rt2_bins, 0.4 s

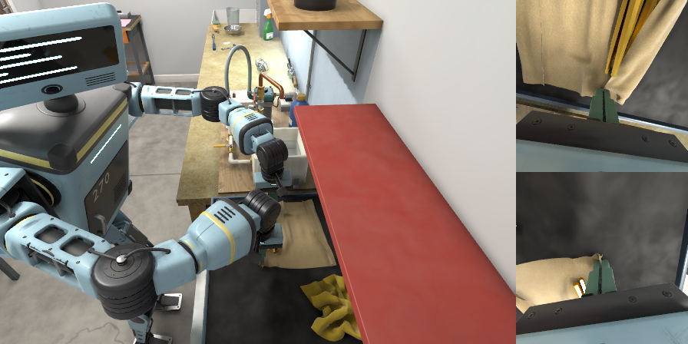R 557 -146 17, -1 0 -100, -99 -17 1, 2. L 583 65 15, 5 1 -100, -99 -16 -5, 1. Base. Camera 590 -599 746, -6 74 -67, 100 9 0

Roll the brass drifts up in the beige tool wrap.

0 127 128 130 128 128 128 255 122 127 139 127 130 129 248 128 128 128
